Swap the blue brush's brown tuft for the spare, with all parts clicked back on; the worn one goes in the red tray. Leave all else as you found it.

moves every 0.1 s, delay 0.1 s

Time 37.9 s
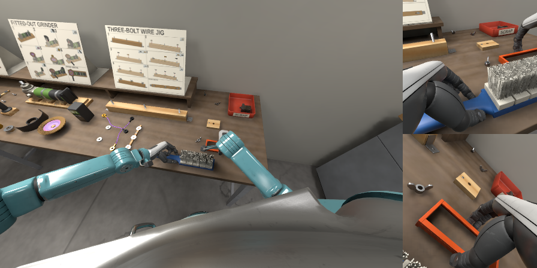C555 R525640333500600500517500599060t515511625i521586626m504587625e572610259 L471642319561579490483501401012t517473624i516437625m507455562e390576254 E487554

R500501501t500502500i500498500m500495500
Rt500503500i500497500m500495500
Rt500499500i500495500m501500500
Rt500499500i500496500m500501500
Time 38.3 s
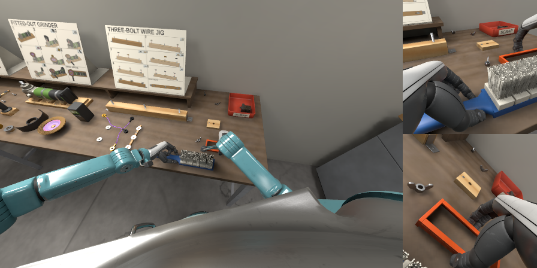C555 R525641333500600500517500599056t515512625i521584626m504583626e573610259 L471642319561579490483501401012t517473624i516437625m507455562e390576254 E487554

Rt500501500i500500499m500499500
Rt501520497i500491499m500492499
Rt503536491i499480496m500487497
R500499501t504544486i499472494m500484496
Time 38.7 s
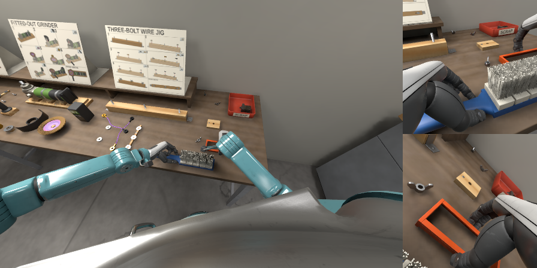C555 R525641333500600500517500599053t515514624i521582625m504582625e573610259 L471642319561579490483501401012t517473624i516437625m507455562e390576254 E487554

R500497501t504542487
R500492501t504543485i500470493m501481495e501499505
R499485501e500499507
R500474501t503543485e497499510
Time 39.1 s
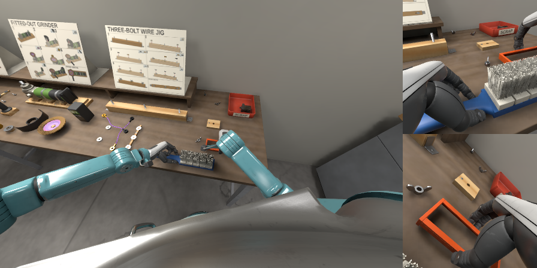C555 R525638333500600500517500599051t516515624i521582625m504582625e573610259 L471642319561579490483501401012t517473624i516437625m507455562e390576254 E487554

R499462501e493498514
R496458498e489498517
R489461494e483498517
R480471488e478499512
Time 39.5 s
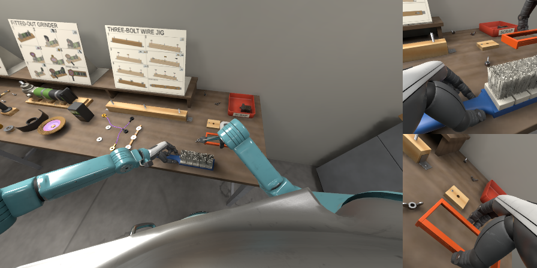C555 R524623332500600501517500599051t515515624i522581625m505582625e570609265 L471642319561579490483501401012t517473624i516437625m507455562e390576254 E487554

R469483482e473500506
R462493477
R458498475
R459501475
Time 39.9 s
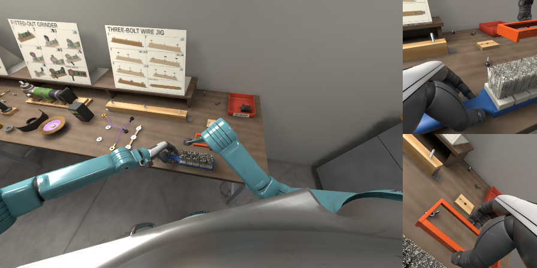C555 R511616324500600500517500599051t515515624i522581625m505582625e560609267 L471642319561579490483501401012t517473624i516437625m507455562e390576254 E487554

R462503477
R471508482
R481514489
R491515495
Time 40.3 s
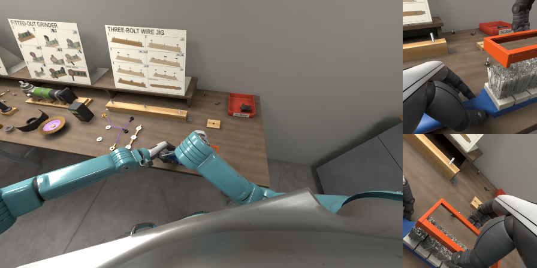C555 R497618315500600500517500599051t515515624i522581625m505582625e549609263 L471642319561579490483501401012t517473624i516437625m507455562e390576254 E487554

hold
Rt505543485
hold
hold
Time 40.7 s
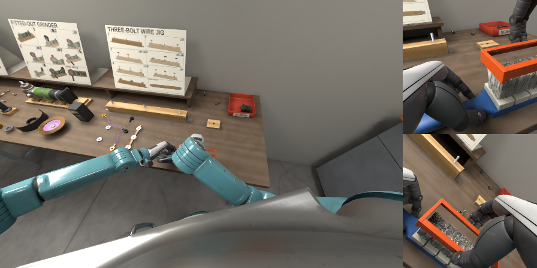C555 R496621314500600500517500599051t515515624i522581625m505582625e549609261 L471642319561579490483501401012t517473624i516437625m507455562e390576254 E487554

R500504501499501501500
R500508501
R500511500499501500500e505501499
R500512501
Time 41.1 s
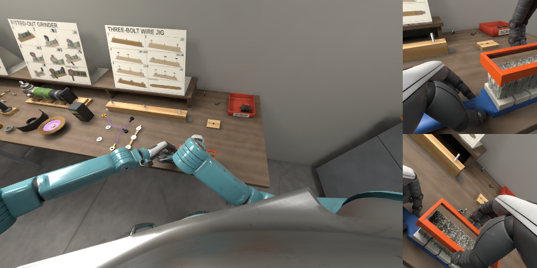C555 R496623314499600499518501598051t516515624i522581625m505582625e549610261 L471642319561579490483501401012t517473624i516437625m507455562e390576254 E487554

R500513501
R499515500501500499500
R498516500503500497500
R498515500503500496500
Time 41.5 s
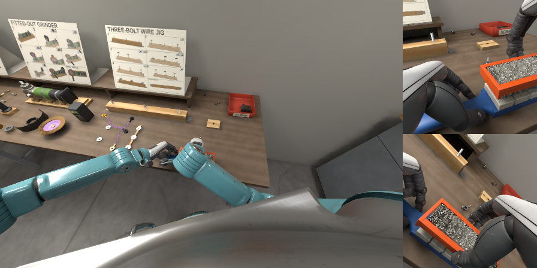C555 R496629313501600500518500598051t516515624i522581625m505582625e551610260 L471642319561579490483501401012t517473624i516437625m507455562e390576254 E487554

R499512499
R499508499501500499500
R501505500502500500500
R503504499502500500500
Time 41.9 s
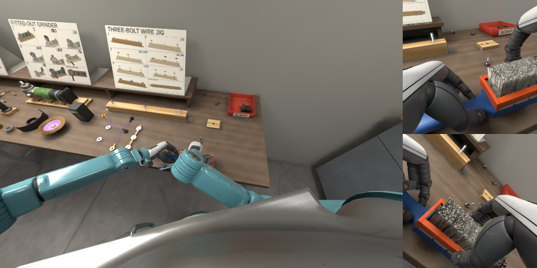C555 R495633313504600503518496598051t515515624i522581625m505582625e552610258 L471642319561579490483501401012t517473624i516437625m507455562e390576254 E487554

R502503499503500502500
R501504500503500503500
R501503502502500502500
R500503504
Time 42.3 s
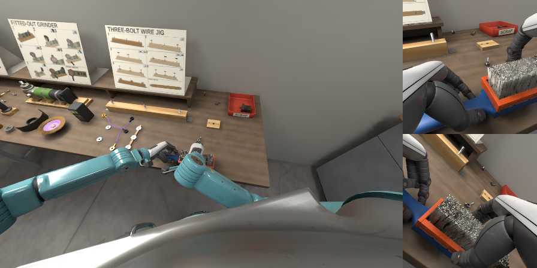C555 R496635313501600507518493598051t516515624i522581625m505582625e555611257 L471642319561579490483501401012t517473624i516437625m507455562e390576254 E487554

R499504505496500501500
R499505504491500502500
R500504503
R500502501497500501500
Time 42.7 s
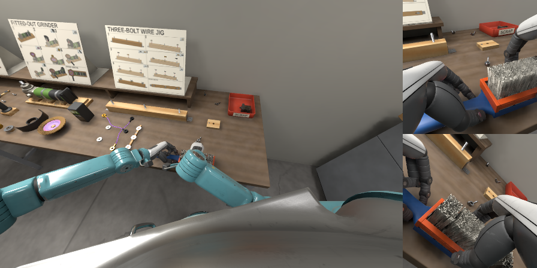C555 R496636314500600500518500598051t515515624i522581625m505582625e554611257 L471642319561579490483501401012t517473624i516437625m507455562e390576254 E487554

hold
hold
R500503501
R500506501
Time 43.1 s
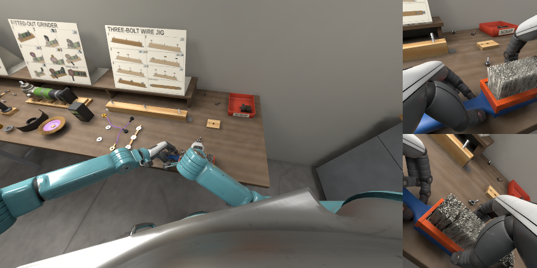C555 R496636314499600499518501598051t515515624i522581625m505582625e554611257 L471642319561579490483501401012t517473624i516437625m507455562e390576254 E487554

R500508501
R500511501
R500512500t506544485
R500512500t504545485m500483497
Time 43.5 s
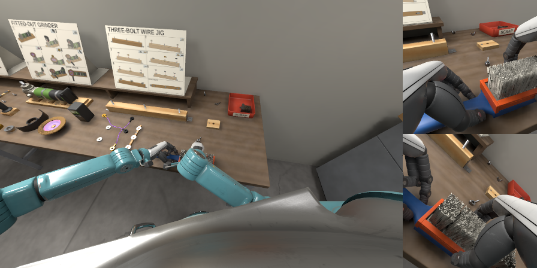C554 R496637314498600500518501598051t515514624i522580625m505581625e554611258 L471642319561579491483501401011t517472624i516437625m507455562e390576254 E487554

R500511500499500499500
hold
hold
R500506500
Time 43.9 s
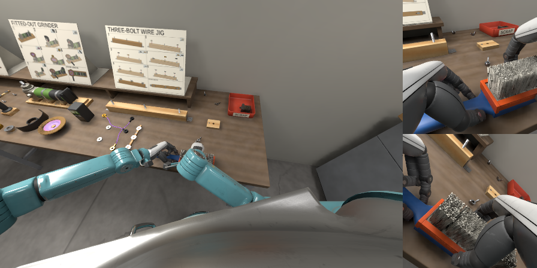C554 R496637314499600500519500598051t514514624i522580625m504581625e554611257 L471642319561579491483501401011t517472624i516437625m507455562e390576254 E487554

R500502500
R500500500
R500498500
hold
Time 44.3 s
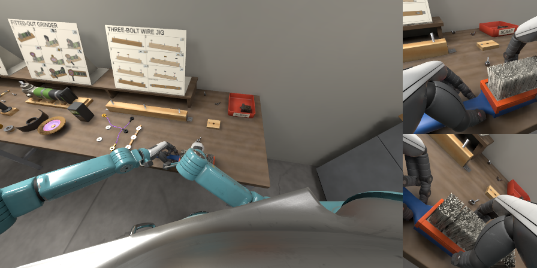C555 R496637314499600499519501598051t515514624i522580625m504581625e554611257 L471642319561579490483501401012t517473624i516437625m507455562e390576253 E487554

hold
Re503499507
R499498501e511496523
R499498501e518492538
Re519488545
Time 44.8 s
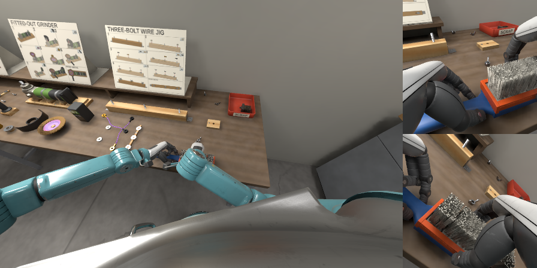C555 R496637314500600499518501598051t515515624i522581625m504581626e556610261 L471642319561579490483501401012t517473624i516437625m507455562e390576253 E487554

Re517485546
Re513482545
Re510479543
Re507476542
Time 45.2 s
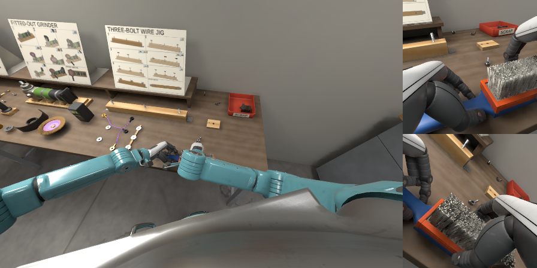C555 R496637314500600500518501598051t515515624i522581625m504581626e562604279 L471642319561579490483501401012t517473624i516437625m507455562e390576253 E487554

Re504473540
Re501470538
Re498468536
Re496466534
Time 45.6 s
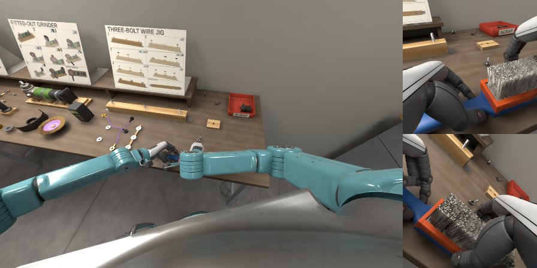C555 R496637314500600500518501598051t515515624i522581625m504581626e564594296 L471642319561579490483501401012t517473624i516437625m507455562e390576253 E487554

Re493465532
Re490463530
R499498500e486461527
Re483459524
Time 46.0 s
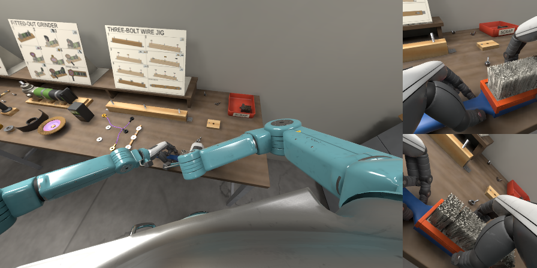C555 R496637314499600500518501598051t515515624i522580625m504581626e561579309 L471642319561579490483501401012t517473624i516437625m507455562e390576253 E487554

Re480457521
Re477456518
Rt503536490i499477495m500486496e475457513 Lt502467487i505532485
R500499501t501514498i499491499m500494499e483471507 L499505498t501486496i502513496
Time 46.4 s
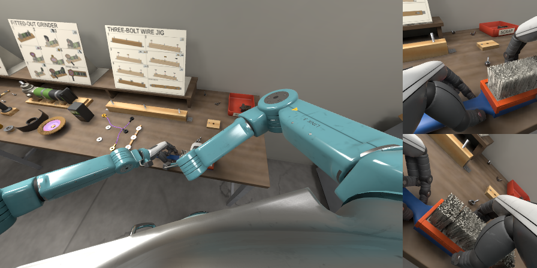C555 R496637314499600500518501598051t515515624i522581625m504581626e553562318 L471642319561579490483501401012t517473624i516437625m507455562e390576253 E487554

R500500501t500499500i500501500m500501500e493488502 L500501498t500501500i500499500
Rt500499500 L500500499
Rt500499500i500502500m500502500 L500500499t500502500i500499500
Rt500499500i500502500m500503500 L500499500t500502500i500499500
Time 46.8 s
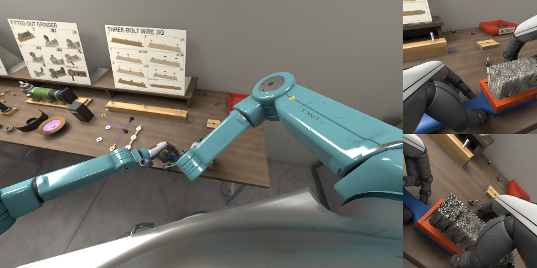C555 R496637314499600499518501598055t514511624i522582625m504582626e549555319 L471642318560579490483500401015t517475624i516435625m507455562e390576253 E487554

R500499500t500496499i500505500m500505500 L500498500t500505500i500496500m500500501
R500490500t501489499i500510500m500510500 L500493500t499510500i499488500m500501506
R500479500t501487500i500514501m500513500 L499486500t498513500i499484500m500500507
R501465500t501491500i499509500m500509499e506478506 L498476501i499488500m500500506
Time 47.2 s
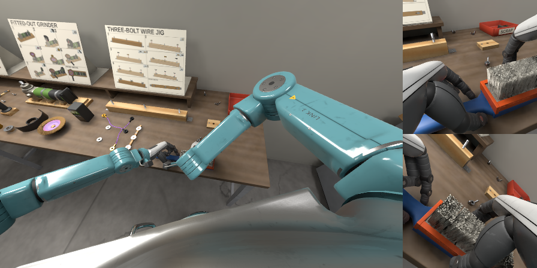C555 R496635314499600499518501598065t515507624i522587625m504588626e549554319 L471640318560579490483500401022t517479624i516430625m507456564e389576252 E487554

R505455499i499502500m500503500e508471506 L496468501t499505500m500500506
R516455497t500501500m500498500e518470506 L493463501
R528462495i500498500m500498500e527475504 L490463502m499501504
R532475494e530482503 L490470502
